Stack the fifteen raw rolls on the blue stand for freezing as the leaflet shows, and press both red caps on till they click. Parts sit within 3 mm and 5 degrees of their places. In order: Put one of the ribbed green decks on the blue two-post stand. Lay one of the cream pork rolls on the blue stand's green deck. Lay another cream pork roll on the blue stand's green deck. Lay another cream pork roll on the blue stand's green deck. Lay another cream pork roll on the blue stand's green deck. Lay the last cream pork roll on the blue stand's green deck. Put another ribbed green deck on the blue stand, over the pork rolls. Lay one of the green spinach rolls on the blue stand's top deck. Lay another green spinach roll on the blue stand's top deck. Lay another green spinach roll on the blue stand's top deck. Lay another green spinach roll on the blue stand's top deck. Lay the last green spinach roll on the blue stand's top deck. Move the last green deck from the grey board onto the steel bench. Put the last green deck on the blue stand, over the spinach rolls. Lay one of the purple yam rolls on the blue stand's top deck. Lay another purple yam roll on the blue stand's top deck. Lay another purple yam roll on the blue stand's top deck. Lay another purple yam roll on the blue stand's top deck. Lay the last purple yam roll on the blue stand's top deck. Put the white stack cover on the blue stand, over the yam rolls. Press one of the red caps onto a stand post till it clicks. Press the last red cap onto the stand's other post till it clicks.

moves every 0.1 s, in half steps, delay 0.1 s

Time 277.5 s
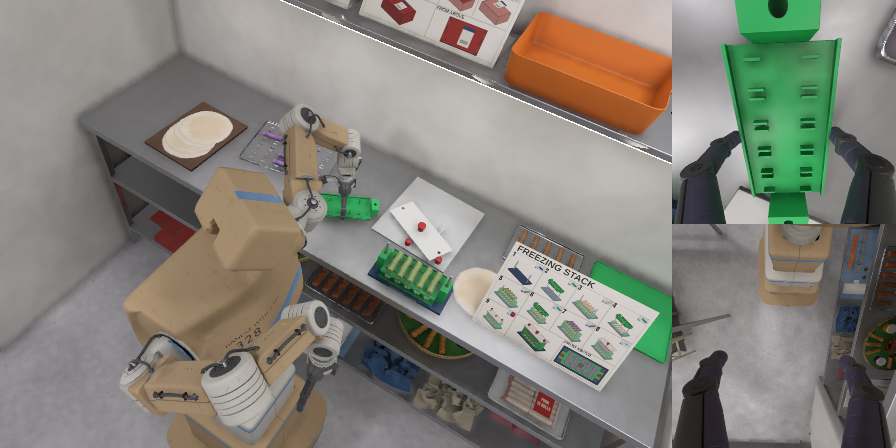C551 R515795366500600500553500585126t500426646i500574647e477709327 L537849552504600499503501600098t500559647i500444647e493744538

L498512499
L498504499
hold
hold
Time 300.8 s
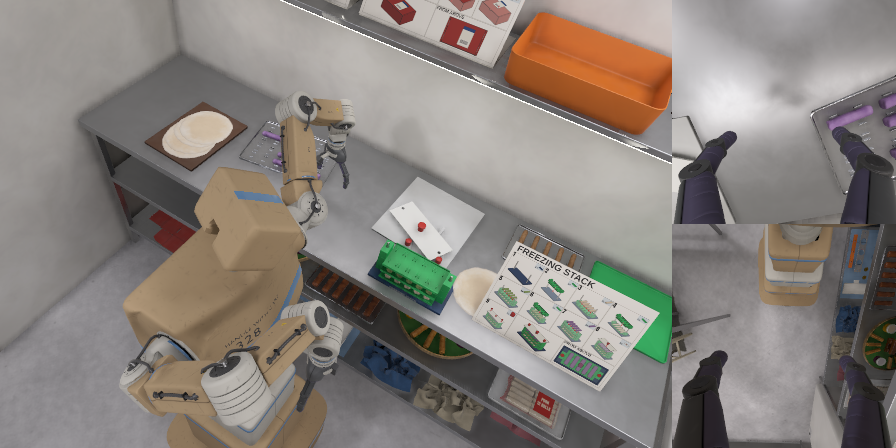C551 R515795366500600500553500585126t500426646i500574647e477709328 L523827570500600499426501567112t500565647i500436647e491730533

L433518588502460501500
L442514575503468499500
L459510555504476500500
L473506535503484502500
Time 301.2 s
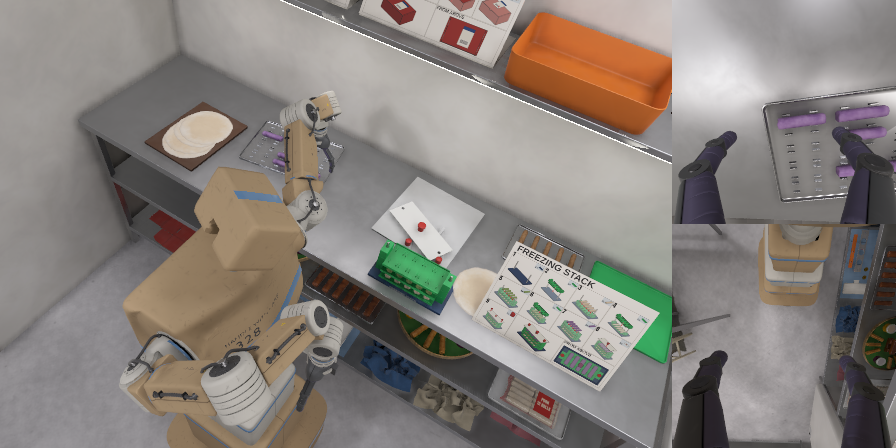C551 R515795366500600500553500585126t500426646i500574647e477709328 L509831588501600498410501544112t500565647i500436647e495740537

L488506516
L498506503
hold
L499500497
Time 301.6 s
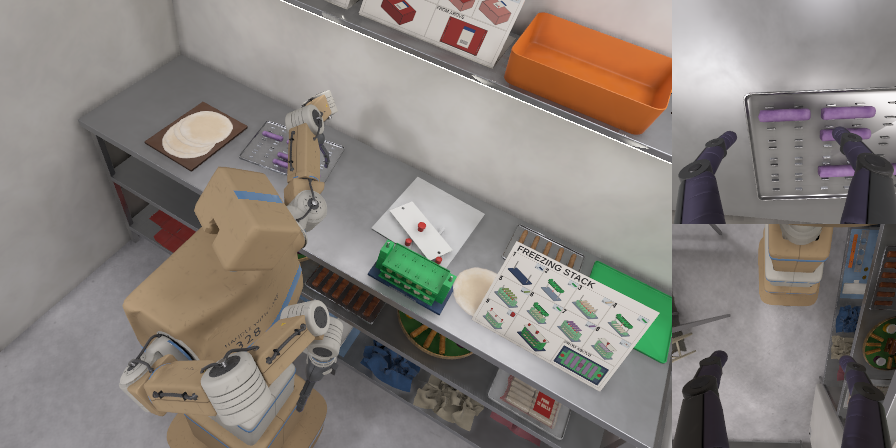C551 R515795366500600500553500585126t500426646i500574647e477709327 L505833593500600500407500537112t500565647i500436647e498745538

hold
hold
hold
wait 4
L499512497t500495500i500504500
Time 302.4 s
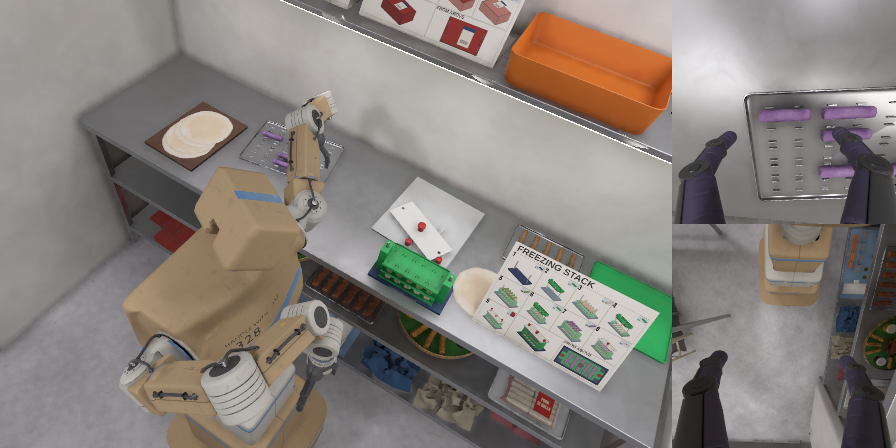C551 R515795366500600500553500585126t500426646i500574647e477709328 L505833593500600500407500537112t500565647i500436647e497745538

L498528496
L499538497i500504500
L499542497t500498500i500504500
L498542496i500505500
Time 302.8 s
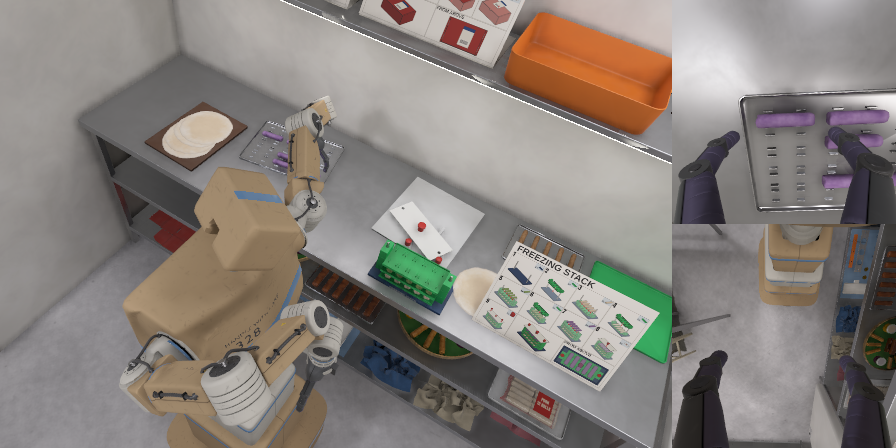C551 R515795366500600500553500585126t500426646i500574647e477709328 L505840593500600500407500537103t500560647i500440647e498748539

L497540498501500498500t500503500i500501500
L498532499t500498500i500506501
L499522497t500497499i500502500
L499510497t500497500i500505500
